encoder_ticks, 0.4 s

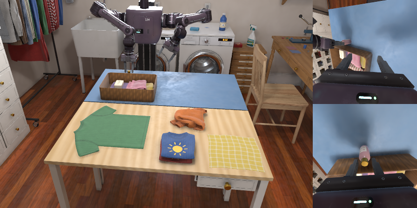R joints 118 17 -123 104 -60 9 -6, 501 -61 93, 21 -1 -98, 0 100 -1, 41. L joints 120 60 -112 104 -67 36 -39, 485 195 199, 0 -50 -87, 1 87 -50, 77. Torso joints 662. Base. Camera 2240 297 870, -85 -8 -51, -9 100 0
3395,2246,650,3226,1367,2149,1981,41,3417,2732,769,3229,1289,2459,1604,77,662,0,0,2048

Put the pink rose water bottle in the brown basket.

3395,2251,650,3231,1369,2145,1982,34,3417,2732,769,3229,1289,2459,1604,77,662,0,0,2048
